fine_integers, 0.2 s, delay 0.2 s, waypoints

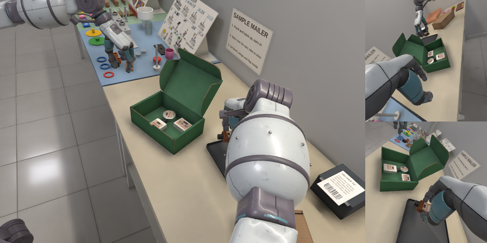R 813 -302 123, 2 -1 -100, 61 79 0, 37, tips 21 33 152, 30 84 155, 6 96 154. L 743 203 153, 0 0 -100, -39 92 0, 23, tips 21 -28 153, 22 -88 155, 9 -54 92. Base. Camera 285 -591 690, 53 51 -68, 73 -68 6
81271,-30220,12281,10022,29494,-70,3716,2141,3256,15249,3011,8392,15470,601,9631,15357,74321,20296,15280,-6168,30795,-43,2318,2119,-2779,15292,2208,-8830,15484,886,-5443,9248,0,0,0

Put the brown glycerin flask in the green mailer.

79945,-28362,12230,7691,30264,-99,2308,2369,4176,15045,2967,7415,15249,599,9623,15362,74343,20275,15252,-6155,30833,-103,2340,2124,-2808,15325,2181,-8864,15481,883,-5461,9247,-58,19,3
